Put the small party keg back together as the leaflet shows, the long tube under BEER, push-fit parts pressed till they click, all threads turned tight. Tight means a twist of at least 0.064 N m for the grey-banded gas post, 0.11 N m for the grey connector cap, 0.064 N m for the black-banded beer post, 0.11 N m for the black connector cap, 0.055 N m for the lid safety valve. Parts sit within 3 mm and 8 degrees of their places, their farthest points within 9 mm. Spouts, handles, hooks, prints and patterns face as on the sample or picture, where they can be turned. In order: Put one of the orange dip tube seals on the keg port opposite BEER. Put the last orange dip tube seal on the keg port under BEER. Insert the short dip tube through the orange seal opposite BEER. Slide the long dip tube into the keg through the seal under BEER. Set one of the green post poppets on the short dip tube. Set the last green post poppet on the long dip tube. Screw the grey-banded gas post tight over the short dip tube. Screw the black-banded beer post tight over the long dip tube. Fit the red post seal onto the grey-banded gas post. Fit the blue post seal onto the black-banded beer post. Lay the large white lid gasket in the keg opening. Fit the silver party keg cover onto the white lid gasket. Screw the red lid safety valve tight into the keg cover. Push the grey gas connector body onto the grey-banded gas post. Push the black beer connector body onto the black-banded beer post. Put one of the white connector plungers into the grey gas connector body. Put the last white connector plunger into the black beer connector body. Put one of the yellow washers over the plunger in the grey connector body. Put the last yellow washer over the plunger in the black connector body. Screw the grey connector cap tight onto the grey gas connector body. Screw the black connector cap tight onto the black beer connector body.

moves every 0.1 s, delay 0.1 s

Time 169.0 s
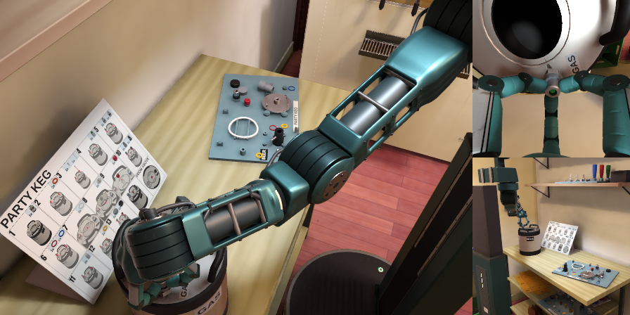C547 R468663329500600501554501416013t500485637i517510636m492505636e529615354

R504500499499514500500i488491491m511492491
R503500499499518499500i488491491m510492491
R503500499499519499500i488491491m510492491
R503500499500517499500i488491491m510492491
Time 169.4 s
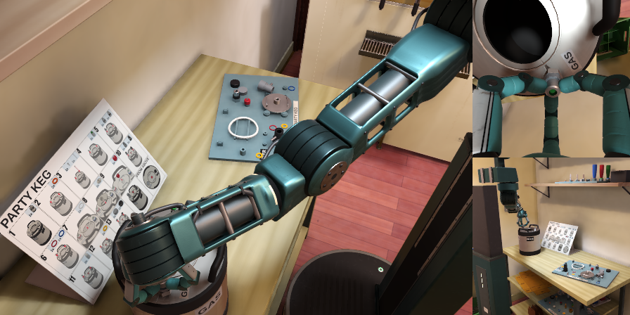C547 R468663329499600501533501406012t500485637i517510636m492505636e527606353

R504500499500510499500i488491491m510492491
Ri488491491m510492491
Ri488491491m510492491
Rt500513490i488490491m510492491
